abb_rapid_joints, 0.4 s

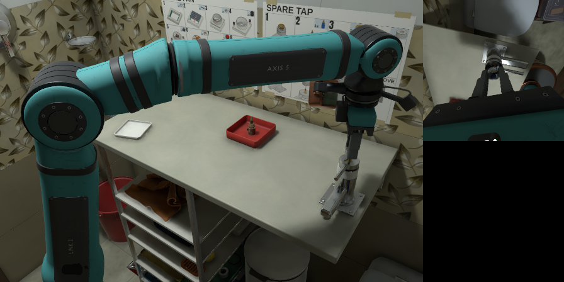R joints 57 8 86 0 86 -154, 427 -571 154, 0 0 -100, -99 -12 0, 23. Camera -261 -525 629, 76 32 -56, 34 -94 -7
MoveAbsJ [57.4,7.8,86.2,0.3,85.8,-154.2], vmax, fine, tool0;
g_MoveTo 23.3;

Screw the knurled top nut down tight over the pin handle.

MoveAbsJ [57.5,7.8,86.7,0.3,85.3,-154.3], vmax, fine, tool0;
g_MoveTo 0.0;
